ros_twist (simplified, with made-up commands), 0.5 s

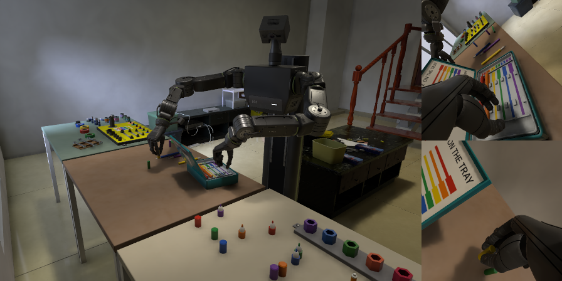R 664 -196 84, -1 0 -100, 98 19 -1, 4, tips 13 31 105, 21 47 106, 5 47 105, -8 35 48, -18 35 44. L 566 94 77, 1 0 -100, 0 100 0, 22, tips 13 -22 105, 20 -57 105, 5 -57 106, -8 -34 56, -18 -33 49. Base. Camera 1369 747 517, -71 -64 -31, -67 74 0

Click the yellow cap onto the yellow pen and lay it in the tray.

right_twist: {linear: {x: 0.000, y: 0.000, z: 0.000}, angular: {x: 0.00, y: 0.00, z: 0.00}}
right_gripper: {position: 0.000}
right_thumb: {thumb_x: 0.000, thumb_y: 0.000, thumb_z: 0.000}
right_index: {index_x: 0.000, index_y: 0.000, index_z: 0.000}
right_middle: {middle_x: 0.000, middle_y: 0.002, middle_z: 0.001}
right_ring: {ring_x: 0.000, ring_y: 0.000, ring_z: 0.000}
right_little: {little_x: 0.000, little_y: 0.000, little_z: 0.000}
left_twist: {linear: {x: 0.000, y: 0.000, z: 0.000}, angular: {x: 0.00, y: 0.00, z: 0.00}}
left_gripper: {position: 0.022}
left_thumb: {thumb_x: 0.000, thumb_y: 0.000, thumb_z: 0.000}
left_index: {index_x: 0.000, index_y: 0.000, index_z: 0.000}
left_middle: {middle_x: 0.000, middle_y: 0.000, middle_z: 0.000}
left_ring: {ring_x: 0.000, ring_y: 0.000, ring_z: 0.000}
left_little: {little_x: 0.000, little_y: 0.000, little_z: 0.000}
cmd_vel: {linear: {x: 0.000, y: 0.000}, angular: {z: 0.000}}
